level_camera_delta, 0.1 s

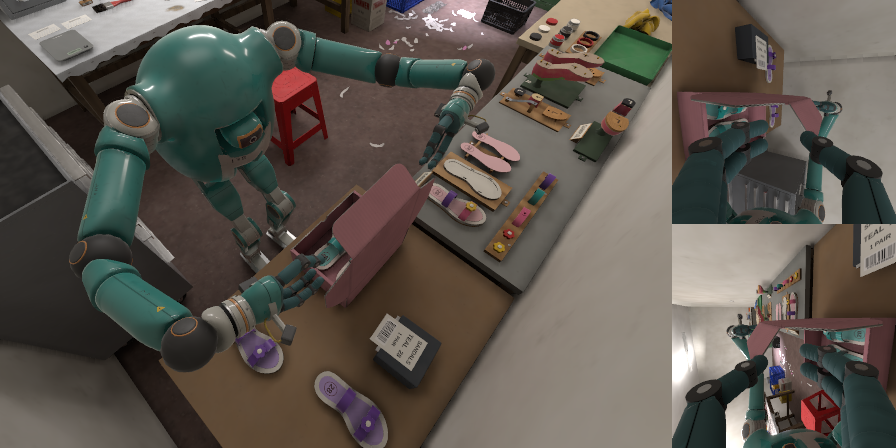R -31 542 219, 71 35 61, -21 93 -29, 35, tips 0 -26 146, 12 25 147, -12 25 147. L 223 542 504, -53 37 -76, -26 -93 -27, 35, tips 0 27 146, 12 -25 146, -12 -25 147. Base. Camera 1627, 1 86 51, 100 -1 0

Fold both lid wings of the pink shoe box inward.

R501508482462483492501t500500500i500500500m500500500 L518508502496517462501t500501499i500500500m500500500 B500500500
